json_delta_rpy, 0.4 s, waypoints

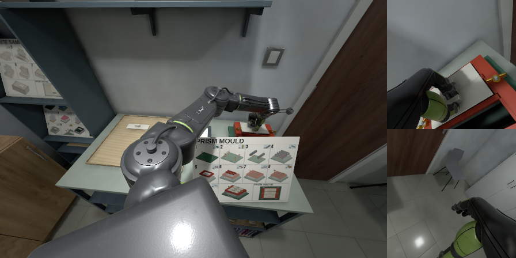R 331 -379 1210, 0 0 -100, 100 1 0, 96, tips 15 -12 123, 21 106 124, 4 106 125, -13 107 122, -28 104 102. L 631 444 906, -3 -10 -99, -52 -85 10, 7, tips 14 -36 124, 23 -58 126, 6 -58 126, -10 -43 56, -22 -42 51. Base. Head 66 43. Camera 57 75 1433, 30 67 -68, 91 -41 0

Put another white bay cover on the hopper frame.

{"right": {"position": {"x": 0.1, "y": -0.1, "z": -0.1}, "thumb": {"thumb_x": 0.0, "thumb_y": 0.1, "thumb_z": 0.0}}, "left": {"position": {"x": -1.3, "y": -2.6, "z": -4.0}, "rotation": {"roll": 4.1, "pitch": -2.5, "yaw": -0.1}, "grip": 0.00, "thumb": {"thumb_x": 1.3, "thumb_y": -14.2, "thumb_z": -4.9}, "index": {"index_x": -1.2, "index_y": 7.3, "index_z": -2.4}, "middle": {"middle_x": -0.4, "middle_y": 7.1, "middle_z": -3.4}, "ring": {"ring_x": -0.1, "ring_y": -0.3, "ring_z": -0.3}, "little": {"little_x": 0.5, "little_y": 0.4, "little_z": 0.4}}}
